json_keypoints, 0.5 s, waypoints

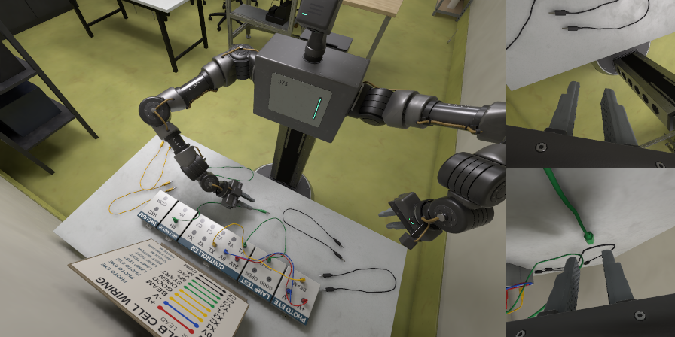R 435 -26 52, -19 80 -57, -97 -23 0, 26. L 407 395 334, -19 -20 -96, -50 -82 27, 26. Base. Camera 787 137 946, -49 -22 -84, -45 89 3
{"right": {"points": [458.2, -122.0, 120.6, 457.8, -20.7, 52.2, 412.9, -31.5, 52.0]}, "left": {"points": [429.6, 419.1, 449.4, 395.5, 376.0, 340.4, 418.2, 413.4, 327.9]}, "base": [0.0, 0.0, 0.000]}

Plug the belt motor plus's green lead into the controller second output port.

{"right": {"points": [443.1, -79.7, 97.2, 448.7, 20.8, 27.9, 403.3, 12.6, 27.8]}, "left": {"points": [429.6, 419.2, 449.4, 395.5, 376.1, 340.3, 418.2, 413.5, 327.9]}}
